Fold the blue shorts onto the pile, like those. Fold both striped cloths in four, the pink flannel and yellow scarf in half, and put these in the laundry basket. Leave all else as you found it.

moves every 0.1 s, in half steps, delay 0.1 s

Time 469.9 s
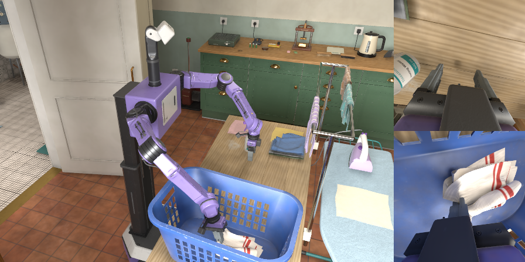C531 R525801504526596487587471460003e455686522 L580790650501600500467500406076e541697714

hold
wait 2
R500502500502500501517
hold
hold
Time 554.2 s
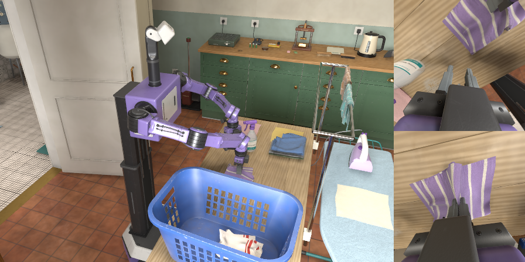C531 R558790617500600500466500406006e499700568 L553779661506599487409500458031e519726746

R498408499500498500500
R496408498500496500500
R495414496499494502500
R495422496499494502500e493458486
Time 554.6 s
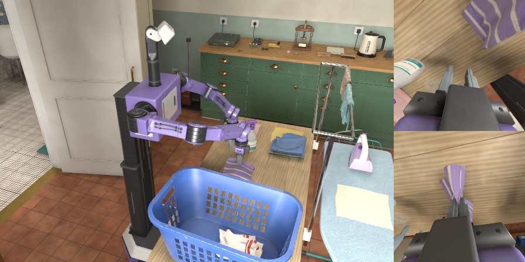C531 R558773617501600500468500405006e498690564 L553779661506599487409500458031e519727746

R496430494e493470486
R498440495500496500500
R498450495
R497468497
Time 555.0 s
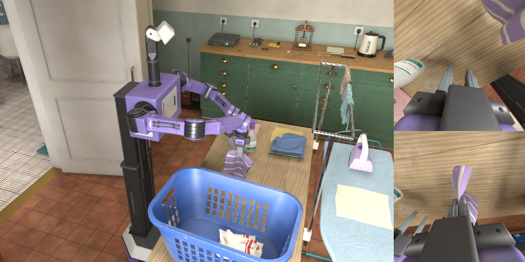C531 R557761615501600500471500404006e496684561 L553779661506599488409500458031e519727746

R498486499
hold
hold
hold
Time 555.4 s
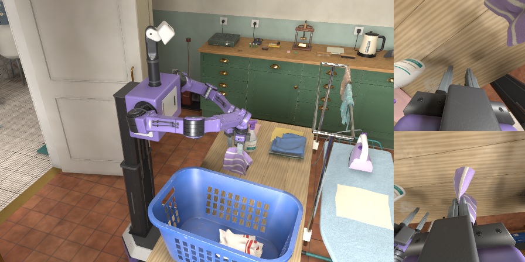C531 R557758615501600500471500404006e496683561 L553779661506599488409500458031e519727746

hold
hold
hold
hold
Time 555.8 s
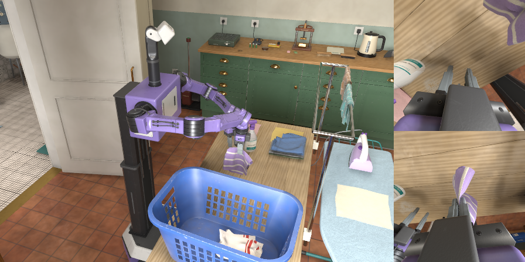C531 R557758615500600500471500404006e496683561 L553779661506599488409500458031e519727746

hold
hold
hold
hold
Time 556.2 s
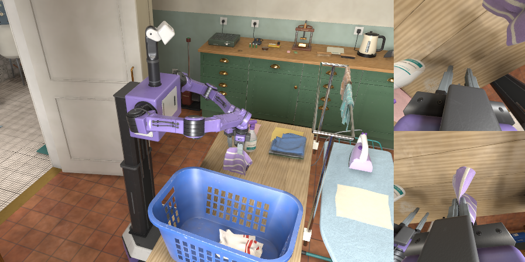C531 R557758615500600500471500404006e496683561 L553779661506599488409500458031e519727746

hold
hold
hold
hold
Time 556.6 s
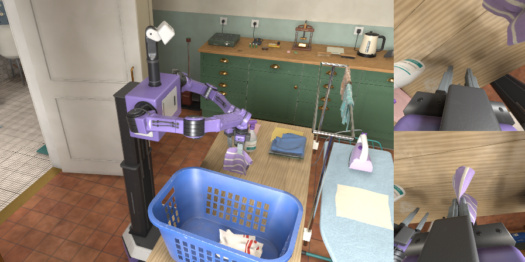C531 R557758615500600500471500404006e496683561 L553779661506599488409500458031e519727746

hold
hold
R496466494499492502500
R493434486497484501500
R492412479497480501500e484460482
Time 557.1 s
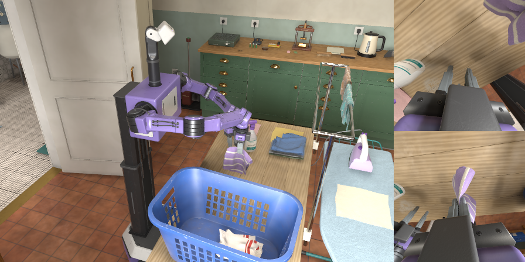C531 R557752614500600499475499403006e495680560 L553779661506599488409500458031e519727746

R489412475497480501500e481464478
R487414472497480501500e480464477
R486418467496480500500e479462479
R485422465495480502500e475464478
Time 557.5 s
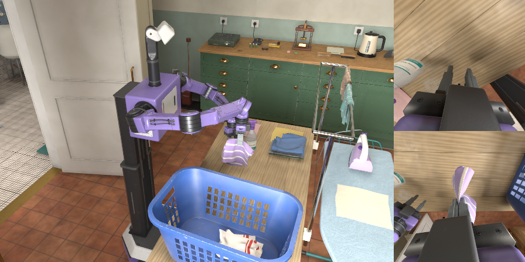C531 R555736609500600497488497401006e491673556 L553779661506599488409500458031e519727746

R484424464495480502500e475468478
R481426460497478501500
R480430458496474500500
R476430452496470500500
